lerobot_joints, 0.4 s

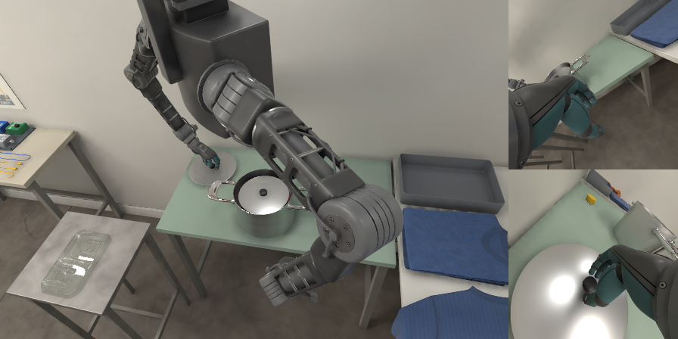R joints 22 52 -132 64 -165 -28 156, -44 -415 32, 0 0 -100, -50 87 0, 41, tips 15 19 124, 24 75 125, 7 75 125, -10 40 66. L joints -45 86 -30 113 -85 39 49, 36 391 217, 1 2 -100, 71 71 2, 47, tips 15 -16 124, 24 -78 125, 7 -78 125, -10 -41 66. Torso joints 687. Base. Camera 285 768 1171, -30 -64 -71, -85 52 -11
{"right_j1.pos": 21.9, "right_j2.pos": 51.9, "right_j3.pos": -132.4, "right_j4.pos": 63.6, "right_j5.pos": -165.0, "right_j6.pos": -28.4, "right_j7.pos": 155.6, "right_grip.pos": 43, "right_thumb_x.pos": 15.1, "right_thumb_y.pos": 18.6, "right_thumb_z.pos": 124.3, "right_index_x.pos": 23.9, "right_index_y.pos": 74.5, "right_index_z.pos": 125.0, "right_middle_x.pos": 6.7, "right_middle_y.pos": 75.0, "right_middle_z.pos": 125.5, "right_ring_x.pos": -9.9, "right_ring_y.pos": 40.3, "right_ring_z.pos": 66.1, "left_j1.pos": -45.3, "left_j2.pos": 85.7, "left_j3.pos": -30.4, "left_j4.pos": 112.6, "left_j5.pos": -85.4, "left_j6.pos": 39.4, "left_j7.pos": 49.1, "left_grip.pos": 49, "left_thumb_x.pos": 14.8, "left_thumb_y.pos": -15.7, "left_thumb_z.pos": 124.3, "left_index_x.pos": 23.6, "left_index_y.pos": -77.6, "left_index_z.pos": 125.3, "left_middle_x.pos": 6.7, "left_middle_y.pos": -77.8, "left_middle_z.pos": 125.4, "left_ring_x.pos": -9.8, "left_ring_y.pos": -40.6, "left_ring_z.pos": 65.8, "t1.pos": 687.1, "forward.pos": 0.0, "left.pos": 0.0, "turn_left.pos": 0.0}

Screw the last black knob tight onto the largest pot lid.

{"right_j1.pos": 23.3, "right_j2.pos": 51.5, "right_j3.pos": -135.1, "right_j4.pos": 64.1, "right_j5.pos": -161.4, "right_j6.pos": -28.6, "right_j7.pos": 153.3, "right_grip.pos": 30, "right_thumb_x.pos": 15.1, "right_thumb_y.pos": 27.6, "right_thumb_z.pos": 124.3, "right_index_x.pos": 23.9, "right_index_y.pos": 66.5, "right_index_z.pos": 125.0, "right_middle_x.pos": 6.7, "right_middle_y.pos": 66.0, "right_middle_z.pos": 125.5, "right_ring_x.pos": -9.9, "right_ring_y.pos": 40.1, "right_ring_z.pos": 65.3, "left_j1.pos": -45.4, "left_j2.pos": 85.9, "left_j3.pos": -30.4, "left_j4.pos": 112.8, "left_j5.pos": -85.2, "left_j6.pos": 39.2, "left_j7.pos": 49.1, "left_grip.pos": 49, "left_thumb_x.pos": 15.0, "left_thumb_y.pos": -15.2, "left_thumb_z.pos": 124.3, "left_index_x.pos": 23.5, "left_index_y.pos": -78.5, "left_index_z.pos": 125.2, "left_middle_x.pos": 6.6, "left_middle_y.pos": -77.7, "left_middle_z.pos": 125.5, "left_ring_x.pos": -9.9, "left_ring_y.pos": -40.8, "left_ring_z.pos": 65.0, "t1.pos": 686.3, "forward.pos": -0.1, "left.pos": 0.1, "turn_left.pos": 0.0}
